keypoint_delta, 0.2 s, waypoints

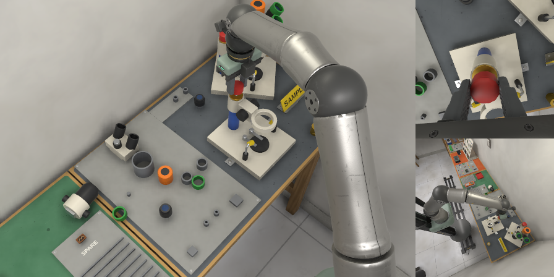R 85 922 797, 0 100 0, 79 0 61, 34. Base. Camera 1118, 1 83 56, 100 -1 0

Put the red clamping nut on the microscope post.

R499505499508500507492500495 B500500500
